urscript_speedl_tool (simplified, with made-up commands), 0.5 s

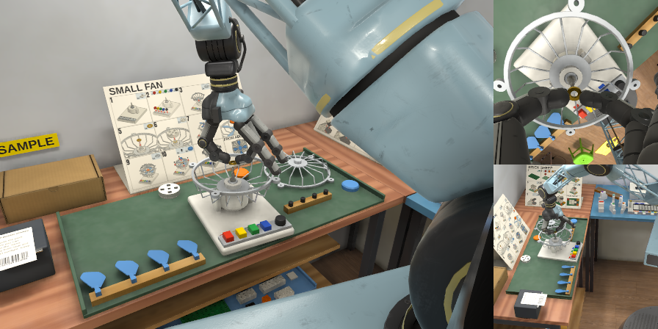R -25 414 806, 11 99 -3, 94 -11 -32, 12, tips 0 -20 158, 30 110 168, 0 15 160, -30 111 168. Camera 566, 1 46 89, 100 -1 0

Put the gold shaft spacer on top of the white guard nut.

speedl(in_tool([0.000, -0.001, 0.011, 0.00, 0.00, 0.00]), a=5)
rq_move(255)
set_thumb([0.000, 0.000, 0.000])
set_index([0.000, 0.000, 0.000])
set_middle([0.000, 0.000, 0.000])
set_ring([0.000, 0.000, 0.000])
